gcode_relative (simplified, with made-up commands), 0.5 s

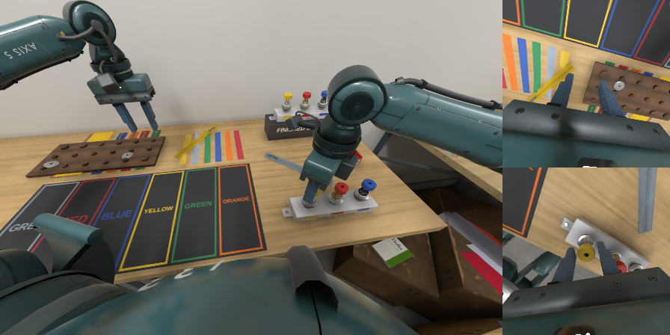R 363 -53 85, 1 -1 -100, 93 -38 1, 37. L 417 403 145, 0 -1 -100, -42 91 -1, 43. Base. Head 15 45. Camera 108 21 384, 68 18 -71, 26 -97 0

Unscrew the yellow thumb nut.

T1 G91 G1 X0.0 Y0.0 Z0.0 A0.0 B-0.1 C-33.5 S37.3
